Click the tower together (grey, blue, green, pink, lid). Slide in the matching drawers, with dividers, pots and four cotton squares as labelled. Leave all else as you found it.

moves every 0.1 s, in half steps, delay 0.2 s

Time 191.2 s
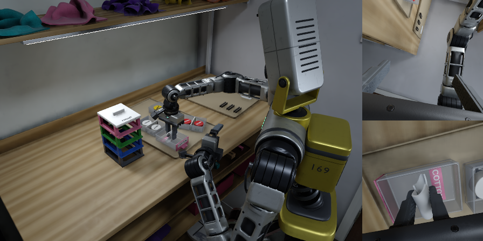C532 R490679499500600500423500564024e556624529 L536648455542517589507401516110e539683355

R500502500
hold
R500502500500502500540
R500502500500502500540
R500502500500500500540
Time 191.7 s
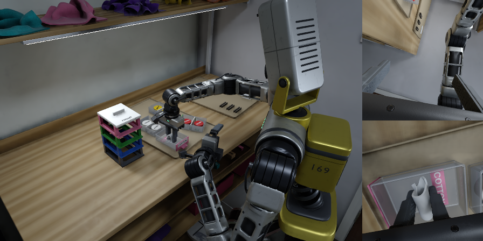C532 R490681499499600500423499564024e556625529 L536648455542517589508401515110e539683355

R501502502499500498511
hold
hold
R500500500
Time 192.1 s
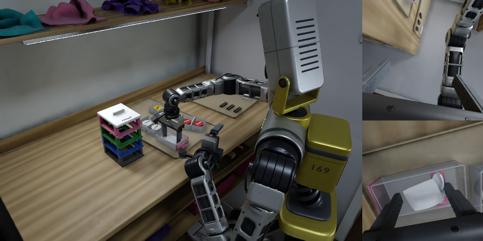C532 R490681499499600500423499564074e556625529 L536648455542517589508401515110e539683355

R500486500500498500500
R500466500
R500434500
R502414503500504500500
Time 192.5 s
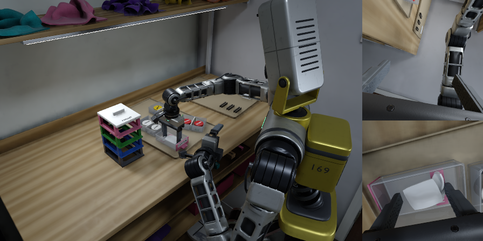C532 R490680499500600500423500564074e556623529 L536648455542517589507401516110e539683355

R517420517500514500500
R535440536500528500500
R558470562500546500500
R575494582500562500500
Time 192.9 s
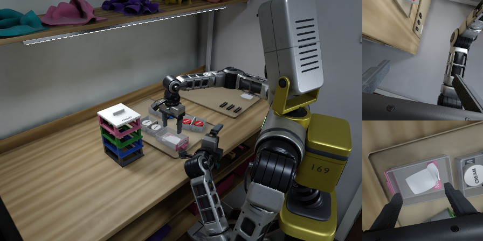C532 R493664501499600500428499569074e559616533 L536648455542517589507401515110e539683355

R588508592499572498500
R591510595499574498500e610496547
R593510596499576498500
R594508598500576497500
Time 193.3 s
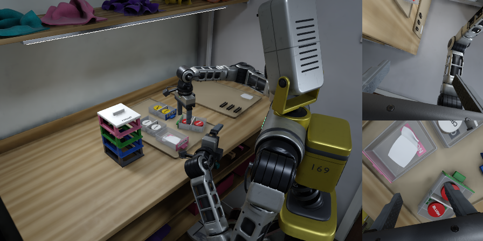C532 R509662519499600500467500594074e580616544 L536648455542517589507401515110e539683355

R593508596502576499500
R593510596500576500500
R591510597500574500500
R592508599499574498500
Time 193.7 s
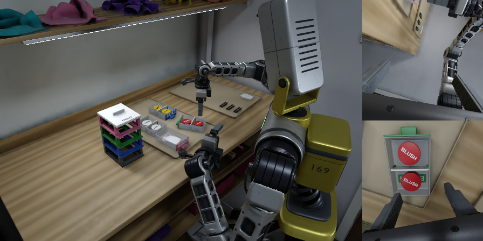C532 R529664540500600501523500597074e604616548 L536648455542517589507401515110e539683355

R591508597499576498500
R593510596500576500516
R593510596502574499500
R594508598502574499500
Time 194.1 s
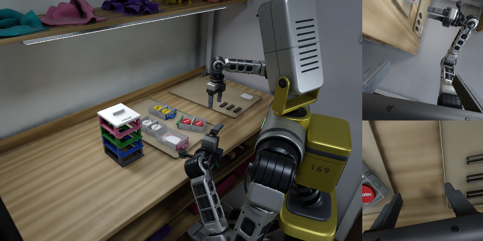C532 R549666561500600499572501570074e622615546 L536648455542517589508401515110e539683355

R591508597502576499500
R593508596500576500500
R593510596500574500500
R591510597500574500500
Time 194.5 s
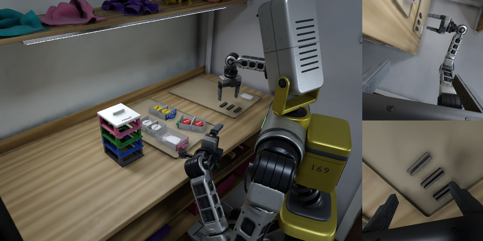C532 R569668581500600500598500520090e631613543 L536648455542517589508401515110e539683355

R591508597502574499500
R588508592502572499500
R573508576502560499500
R554506560502544499500
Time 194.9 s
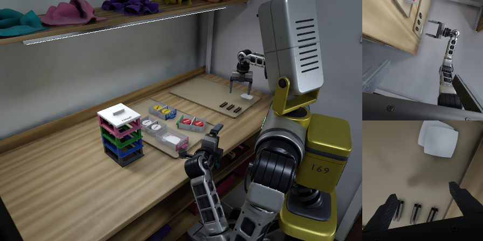C532 R590669602500600500594500465090e630614544 L536648455542517589508401515110e539683355

R530504535502526499500
R510502515500510500500
R501500504500502500500
hold
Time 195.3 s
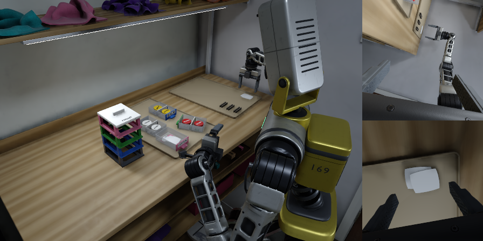C532 R600671613500600500580500439090e625615545 L536648455542517589508401516110e539683355

hold
hold
R501520502
R502542503502498499500
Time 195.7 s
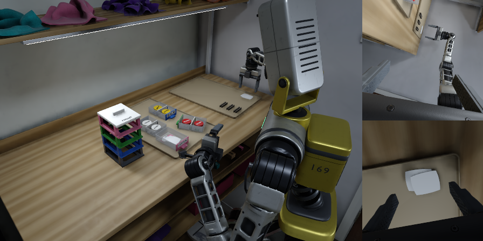C532 R600671613500600500579500439090e624615545 L536648455542517589508401516110e539683355

R502558503e492506503
R501558502e491506504
R502538499
R499512498500500500500
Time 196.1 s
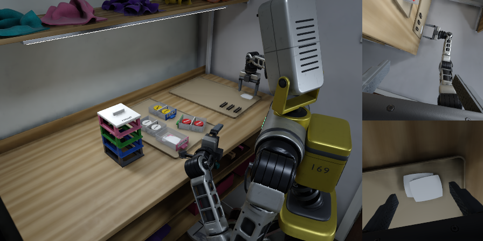C532 R600680614500600500580500440090e623616546 L536648455542517589508401515110e539682355

R500500500
hold
hold
R500500500500500500460
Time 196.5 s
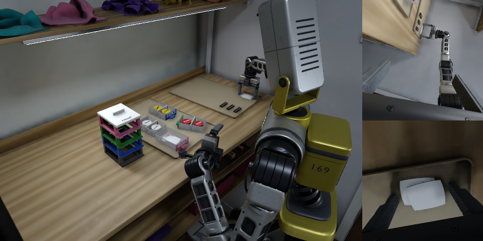C532 R600683614500600500580500440090e623617546 L536648455542517589508401516110e539683355

R500500500500500500460
R500500500500500500460
R500500500500500500467
hold
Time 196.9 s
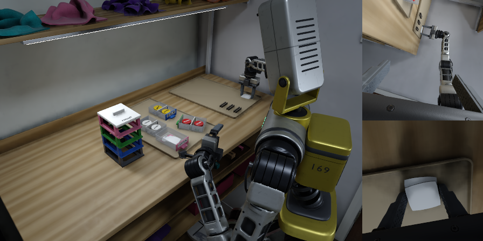C532 R600683614500600500580500440050e623617546 L536648455542517589508401516110e539683355

hold
R500496500
R500476500
R495456496500498500500
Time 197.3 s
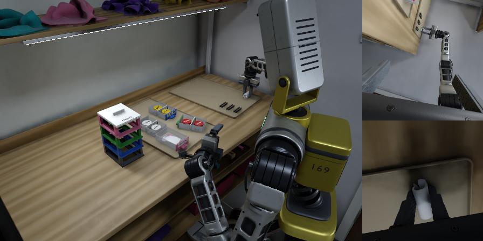C532 R600683614500600500580500440024e623617546 L536648455542517589508401515110e539683355

R482458481500486500500
R465472464500472500500
R443484440500452500500
R422490421500436500500
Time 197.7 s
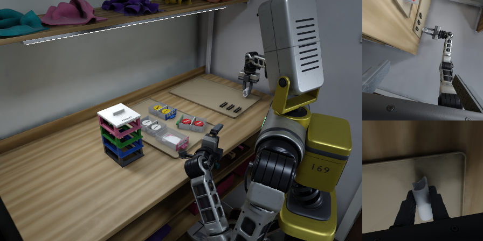C532 R596675610500600500586500449024e627614545 L536648455542517589508401515110e539683355

R412492408500428500500
R409492403500426500500
R406494402498424501500
R405494401497424500500
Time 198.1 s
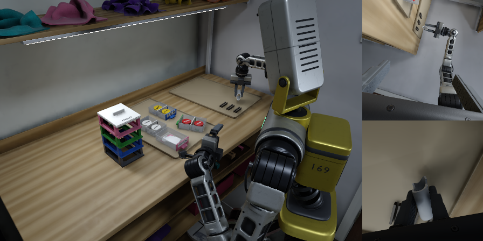C532 R579673591500600502600500497024e632613543 L536648455542517589508401515110e539683355

R405494401497424500500
R406492402498424501500
R406492402498426501500
R406492402500426500500e436508516
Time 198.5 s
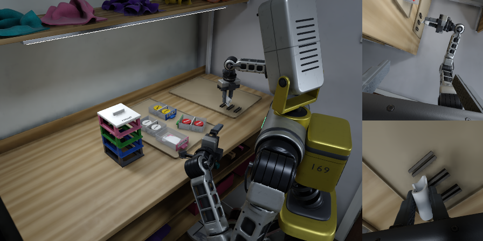C532 R558671570500600501586500551024e626614545 L536648455542517589508401515110e539683355

R407492404500424500500e427504515
R407490404498424501500
R406492402498426501500
R406492402500426500500
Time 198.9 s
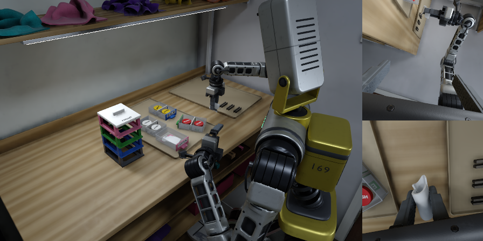C532 R538669549500600500545500589024e611616548 L536648455542517589507402516110e539683355

R407492404500426500500
R407490404500426500500
R407492404498426501500
R407492404498426501500e391494464
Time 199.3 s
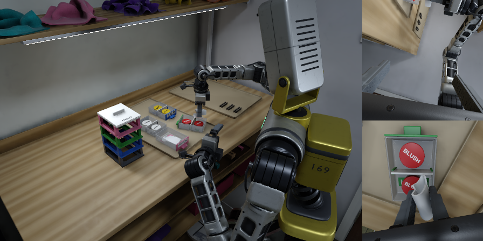C532 R518667528500600500491500600024e588618546 L536648455542517589508402516110e539683355

R407492404500426500500
R411492406500428500500
R426494420500438500500
R446496440498454501500
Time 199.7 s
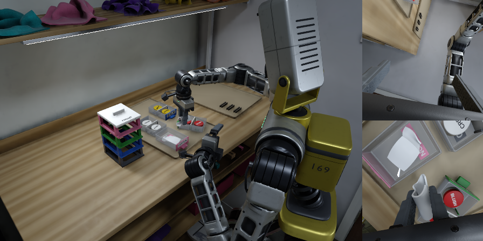C532 R498666507500600500440500580024e564617536 L536648455542517589508401515110e539683355

R467496467500472503500
R485498486500488503500
R495500496
R499500498500500500500
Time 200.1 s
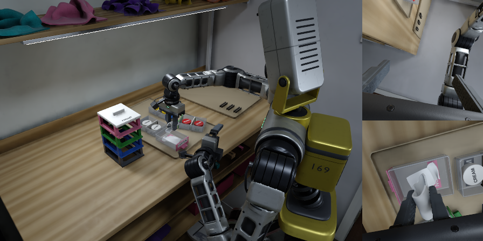C532 R490665499500600500423500564024e556617530 L536648455542517589507401516110e539683355

R500500500
hold
hold
R504516499
R508534497
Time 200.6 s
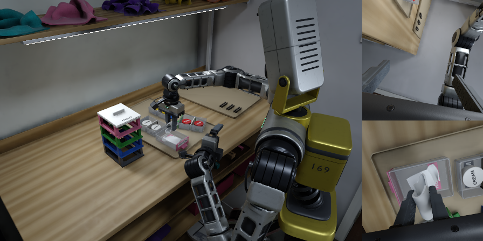C532 R490665499500600500423500564024e555617530 L536648455542517589508401516110e539683355

R508546497
R506550498
R503548500
R500544500
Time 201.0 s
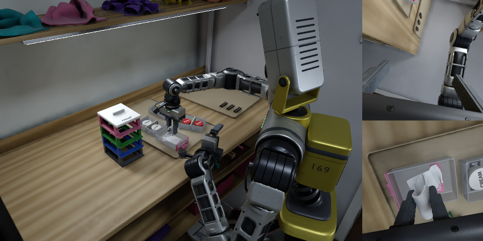C532 R491671498500600500423500564024e556620530 L536648455542517589508401516110e539683355

R499526498
R500512500
hold
hold
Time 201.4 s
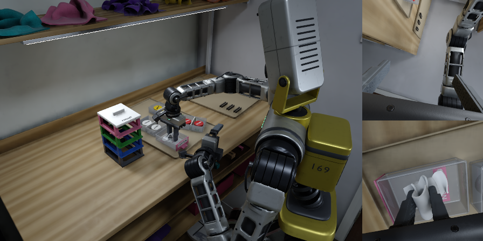C532 R492680498500600500423500564024e557624530 L536648455542517589508401516110e539683355

hold
R500500500500500500540
R500500500500500500540
R500500500500500500540
R500500500500500500511
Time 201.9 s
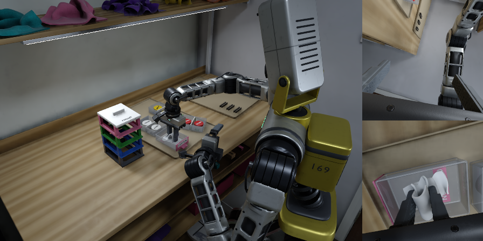C532 R492680498500600500423500564048e557624530 L536648455542517589508401516110e539683355

hold
hold
R500490500
R500476500
R501452502500502500500
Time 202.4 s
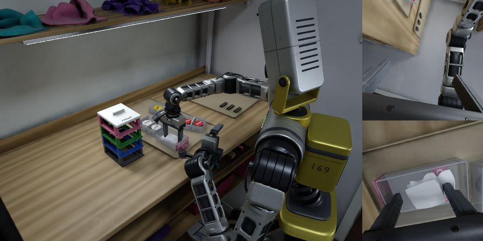C532 R492680498500600500423500564074e557623530 L536648455542517589508401516110e539683355

R501430504498504501500
R502430513493514505500
R502452528490532510500
R505480545486552518474
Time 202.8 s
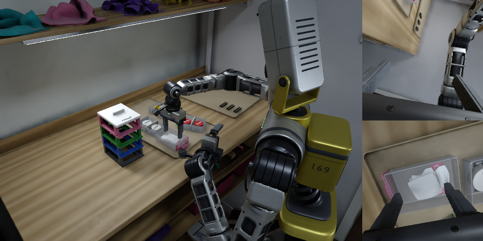C532 R492668499499600499425500566074e558618532 L536648455542517589508401515110e539683355

R506502560481568525500
R506512571483576532500
R507514576488580535500
R507514579494580536500
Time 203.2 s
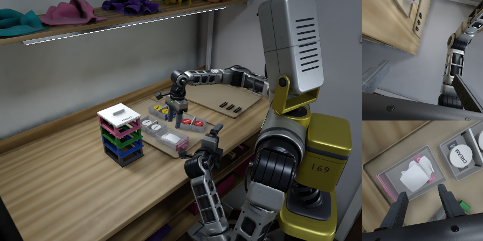C532 R493665510481598491458500591048e573621541 L536648455542517589507401515110e539683355

R509514582498580538500
R510512584504580537500
R511510585508578536500
R511510578512570531500
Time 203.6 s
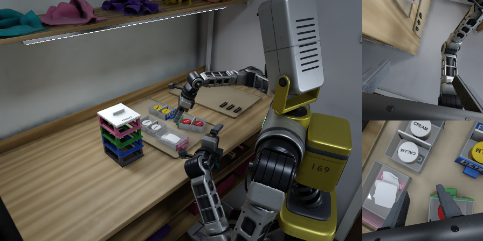C532 R495668527454588508516500599048e590624546 L536648455542517589508401516110e539683355

R511508564512558524500
R507504541510540515500
R505502521506520508500
R503502508502508503500
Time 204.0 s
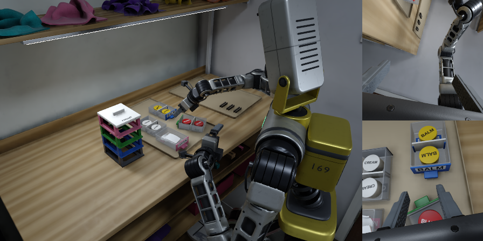C532 R497670542448576538559500580048e593627546 L536648455542517589508401516110e539683355

hold
hold
hold
R492508506e493496500
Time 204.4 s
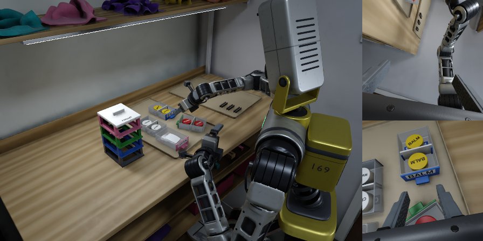C532 R497670544449574543564500577048e593628546 L536648455542517589508401515110e539683355

R484520512
R475536520
R470546526
R473544524502498499500
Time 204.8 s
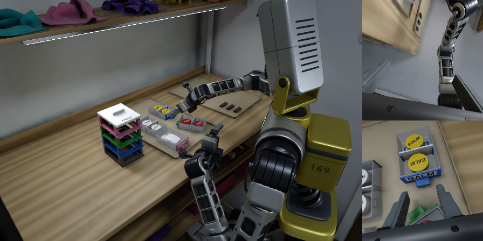C532 R494674546449574543564500577048e591629545 L536648455542517589508402516110e539683355

R478530518
R489516508500500500500
R497506502
hold
